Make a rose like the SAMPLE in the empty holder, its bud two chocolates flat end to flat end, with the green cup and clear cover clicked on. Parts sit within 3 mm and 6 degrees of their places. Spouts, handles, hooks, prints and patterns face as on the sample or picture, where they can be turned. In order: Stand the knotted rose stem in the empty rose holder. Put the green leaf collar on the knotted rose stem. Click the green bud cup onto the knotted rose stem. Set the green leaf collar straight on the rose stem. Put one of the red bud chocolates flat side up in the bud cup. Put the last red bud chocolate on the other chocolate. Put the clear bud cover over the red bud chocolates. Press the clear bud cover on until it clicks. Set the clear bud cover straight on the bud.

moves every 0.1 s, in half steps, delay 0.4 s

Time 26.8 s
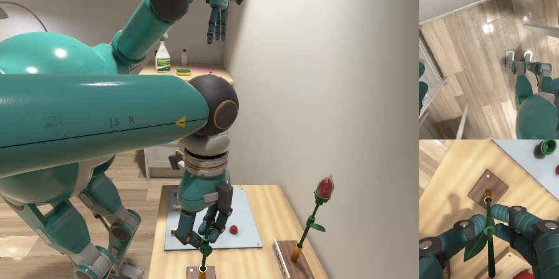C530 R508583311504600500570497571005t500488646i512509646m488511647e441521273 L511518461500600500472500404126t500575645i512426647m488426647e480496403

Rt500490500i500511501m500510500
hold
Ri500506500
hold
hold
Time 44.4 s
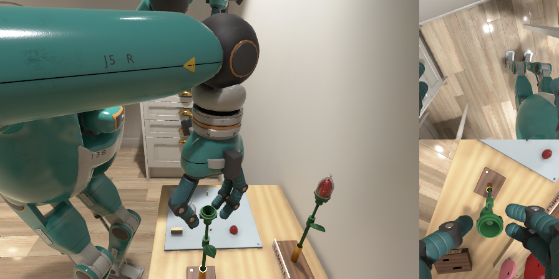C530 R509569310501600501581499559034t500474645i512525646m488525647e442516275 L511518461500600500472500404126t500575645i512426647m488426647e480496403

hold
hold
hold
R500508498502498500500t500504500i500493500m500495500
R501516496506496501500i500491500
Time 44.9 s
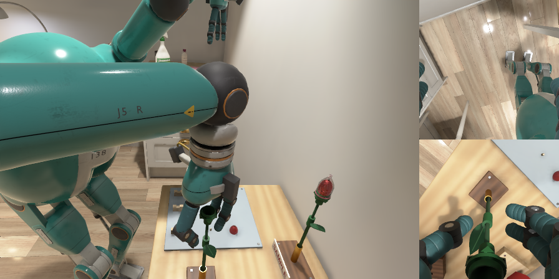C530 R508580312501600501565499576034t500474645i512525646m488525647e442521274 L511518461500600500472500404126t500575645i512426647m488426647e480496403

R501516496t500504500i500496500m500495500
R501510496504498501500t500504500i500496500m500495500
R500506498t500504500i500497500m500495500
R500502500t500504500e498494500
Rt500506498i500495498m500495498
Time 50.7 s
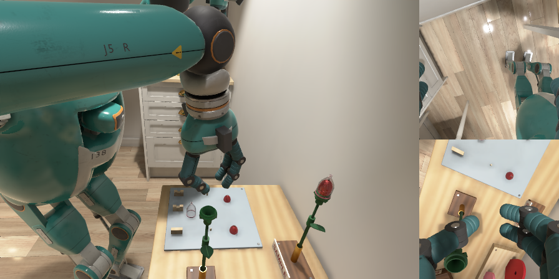C530 R511567327517597516586477546023t500480645i512520646m488519646e440516274 L511519461500600500472500404126t500575645i512426647m488426647e480496403

R514572569558544491500
R516570563559540495500
R515568559558534497500
R516572553552528498500
R520572546543522500500
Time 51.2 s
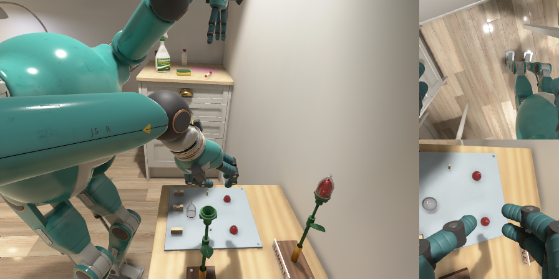C530 R515584347544579543590457488026t500478645i512521647m488521646e437526270 L511518461500600500472500404126t500575645i512426647m488426647e480496403

R519558533527514500500
R516542520513506499500
R510522509
hold
R500502500
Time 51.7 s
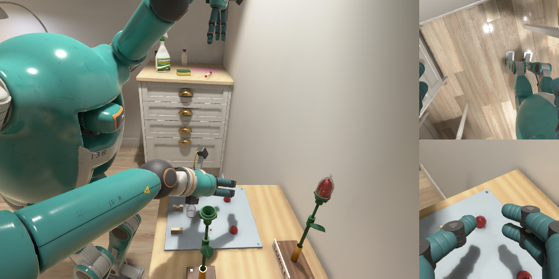C530 R520602363560553560579473445026t500478645i512521647m488521646e440554270 L511518461500600500472500404126t500575645i512426647m488426647e480496403

hold
hold
R501506502
R504516507
R510526511
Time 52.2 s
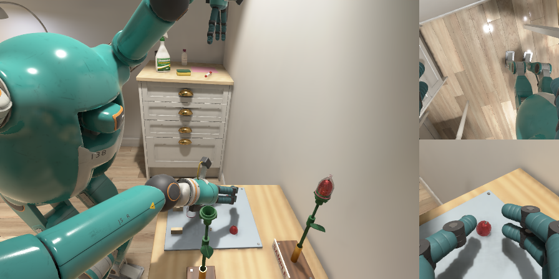C530 R522608366562549562578476442026t500478645i512521647m488521646e441563272 L511518461500600500472500404126t500575645i512426647m488426647e480496403

R511532513
R510528511
R508520508
hold
hold
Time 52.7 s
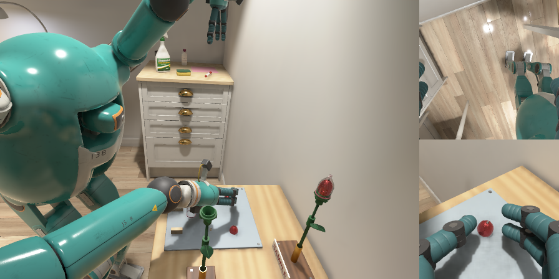C530 R524611368561549562578476442026t500478645i512521647m488521646e442566274 L511518461500600500472500404126t500575645i512426647m488426647e480496403

R500500500
hold
Rt500504500i500503500m500498501
Rt500503501
Rt500503501i500503500
Rt500504500i500504500m500497500
Rt500505499m500497500
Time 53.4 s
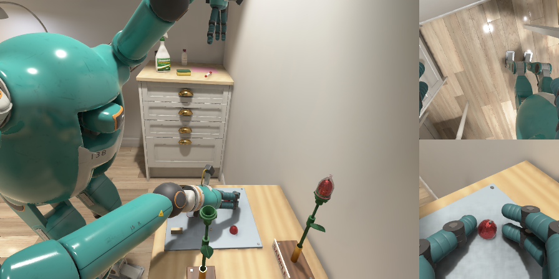C530 R525616369561549561578476442026t500478645i512521647m488521646e443570276 L511518461500600500472500404126t500575645i512426647m488426647e480496403

Ri500504500m500497500
Ri500504500m500497500
Ri500504500m500496500
Ri500504500m500496499
Ri500504500m500495499
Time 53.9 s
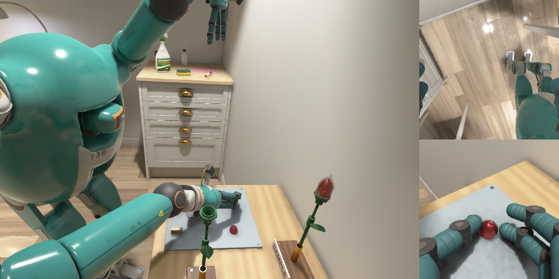C530 R525616369561549561578476442020t500485646i512526647m488517647e443570276 L511518461500600500472500404126t500575645i512426647m488426647e480496403

Rt500502500i500504500m500495498
Ri500504500m500495498
Rt500503500m500495498
Rt500503499i500502500
R500490500
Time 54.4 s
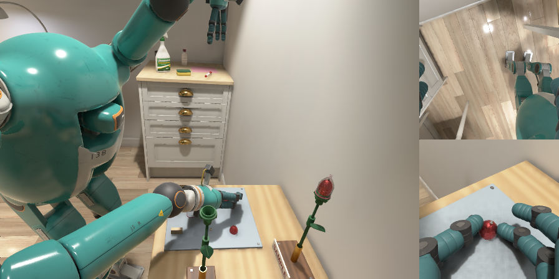C530 R525616369561549561578476442021t500485646i512532647m488515647e443570276 L511518461500600500472500404126t500575645i512426647m488426647e480496403

R500474500
R500448498e506458491
R499426496498500500500e507438487
R498412489490496483500e496442483
R495410485480490464500
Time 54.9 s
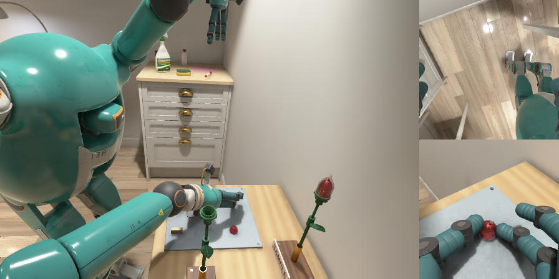C530 R525614369561549561578476442022t500486646i512535647m488514647e443570276 L511519461500600500472500404126t500575645i512426647m488426647e480496403

R494422482471486450500
R494440482466486445500
R494450482462488442500
R494452482459490441500
R492456480456494442500e478504489
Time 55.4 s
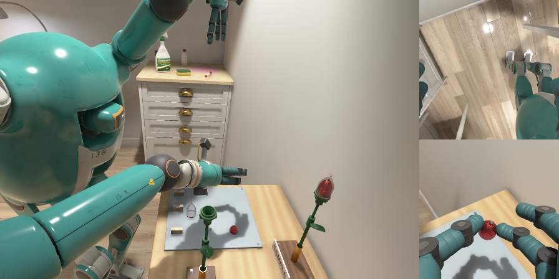C530 R525593367567545559574457449022t500486646i512535647m488514647e442557272 L511519461500600500472500404126t500575645i512426647m488426647e480496403

R493458478456496444500e478500489
R491458475456498444500e478500491
R492458473453502446500
R490464471452504450500
R490462471450506449500
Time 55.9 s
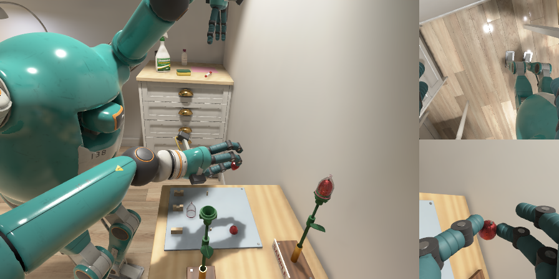C530 R523580361581527552541411481022t500486646i512535647m488514647e435557268 L511519461500600500472500404126t500575645i512426647m488426647e480496403

R491464469448510451500
R491466467450512453500
R490468465449514455500e481490491
R488472464449518455500e485490492
R488472462447520456500
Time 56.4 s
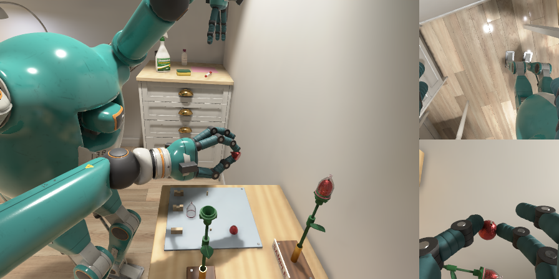C530 R521569354590506542495404526022t500486646i512535647m488514647e429557265 L511518461500600500472500404126t500575645i512426647m488426647e480496403

R488474462446522458500
R489476458446526460500
R487480458447528463500
R488482456449532465500
R488484456448534467500e492498498
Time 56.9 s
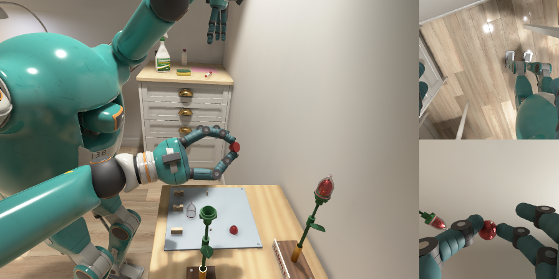C530 R518560343594486530468437571022t500486646i512535647m488514647e424555263 L511519461500600500472500404126t500575645i512426647m488426647e480496403

R488488456448536469500e494498499
R486490454447538471500e490502498
R483496442449540473500e482500496
R480502429454540477500e475494494
R479520425469530484500e467492492
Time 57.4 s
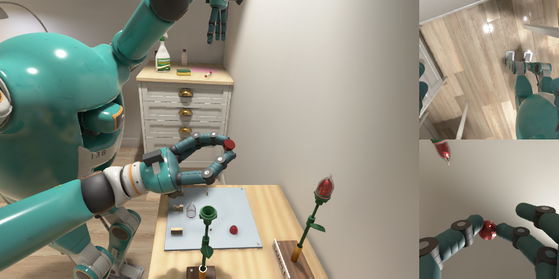C530 R514554331593466515480490597022t500486646i512535647m488514647e421554262 L511518461500600500472500404126t500575645i512426647m488426647e480496403

R480540429485514492500
R486546454
R495540478
R501524496
hold
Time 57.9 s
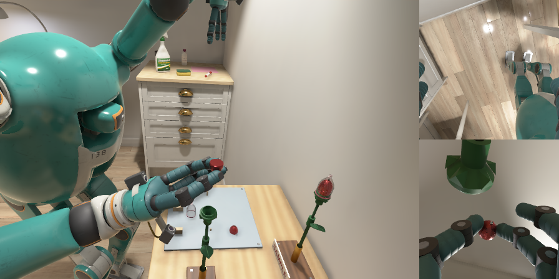C530 R509556314588452503513529595022t500486646i512535647m488514647e415553260 L511518461500600500472500404126t500575645i512426647m488426647e480496403

hold
hold
R500506498500500502500
R499514498
R499520498500500502500
R500520498
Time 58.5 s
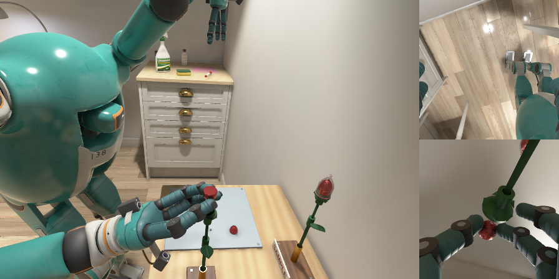C530 R508563309587451503513529595022t500486646i512535647m488514647e411555260 L511518461500600500472500404126t500575645i512426647m488426647e480496403

R500516500
R500512500
R500508500
hold
hold
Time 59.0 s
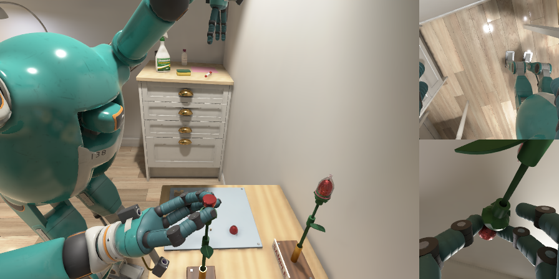C530 R508567309588452503513530595022t500486646i512535647m488514647e411556260 L511518461500600500472500404126t500575645i512426647m488426647e480496403

hold
hold
Rt500500499m500499500
Rt500501500m500499500
Rt500499500i500502500m500502500
Rt500497500i500503500m500503500
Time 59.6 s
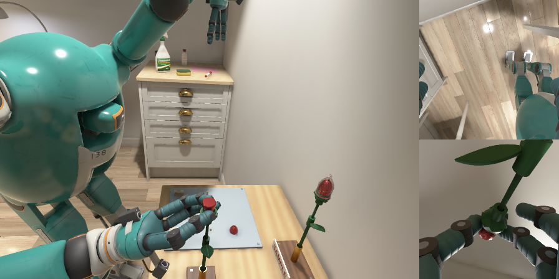C530 R508568309588452503513530595022t500486646i512535647m488514647e412558261 L511518461500600500472500404126t500575645i512426647m488426647e480496403

Rt500496500i500505500m500504500
Rt500488500i500508500m500511500
Rt500485500i500508500m500513500
Ri500503500
Ri500499500
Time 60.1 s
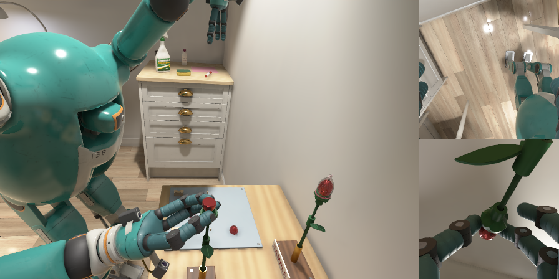C530 R508568309588452503513530595027t500483646i512537647m488517647e412558261 L511518461500600500472500404126t500575645i512426647m488426647e480496403

Rt500498500i500495500
R492498500i500494500
R478494499i500493500
R454488503i500493500
R429482514i500493500e466474494
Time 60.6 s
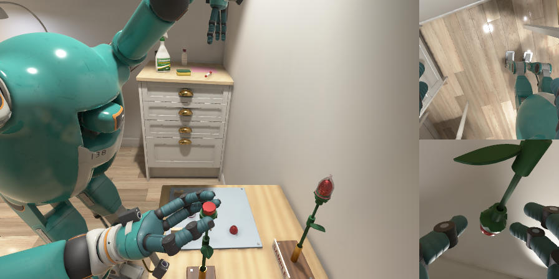C530 R508568309588452503513530595051t500468646i512543647m488530647e412558261 L511518461500600500472500404126t500575645i512426647m488426647e480496403

R446490536503496503500i500494500e486488497
R499508566510490509500
R535518570522480520500
R537514550535468533500
R528510531541462543500
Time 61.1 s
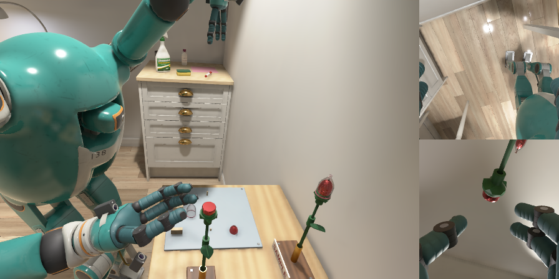C530 R496566311588453503513530595047t500468646i512533647m488530647e406554259 L511518461500600500472500404126t500575645i512426647m488426647e480496403

R522508522542462547500
R522508520543466551500
R524510518542468555500
R526514519539472559500
R529516517535478562500e503446505
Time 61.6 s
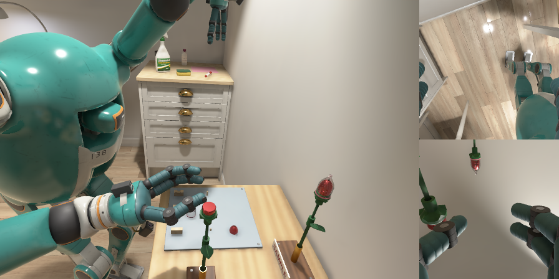C530 R503570325596475516484502599045t500468646i512531647m488530647e410553260 L511518461500600500472500404126t500575645i512426647m488426647e480496403

R527514517529484558500e513454505
R521512515524492553500e521460505
R517514514519496550500
R517514514518500547500
R519514515516504547500
